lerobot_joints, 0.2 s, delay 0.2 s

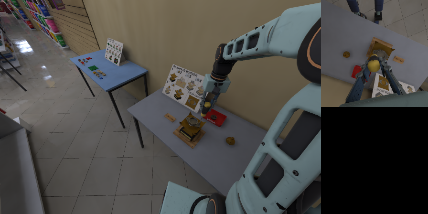R joints 3 17 14 101 -5 63 0, 481 71 310, -1 -1 -100, -23 97 0, 30. Torso joints 412. Base. Camera -5 162 750, 66 23 -72, 34 -94 0
{"j1.pos": 2.6, "j2.pos": 16.9, "j3.pos": 14.1, "j4.pos": 101.4, "j5.pos": -4.8, "j6.pos": 62.8, "j7.pos": 0.0, "grip.pos": 22, "t1.pos": 412.5, "forward.pos": 0.0, "left.pos": 0.0, "turn_left.pos": 0.0}

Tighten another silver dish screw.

{"j1.pos": -4.7, "j2.pos": 16.7, "j3.pos": 5.1, "j4.pos": 101.7, "j5.pos": -1.9, "j6.pos": 62.3, "j7.pos": 53.4, "grip.pos": 15, "t1.pos": 412.3, "forward.pos": 0.0, "left.pos": 0.0, "turn_left.pos": 0.0}
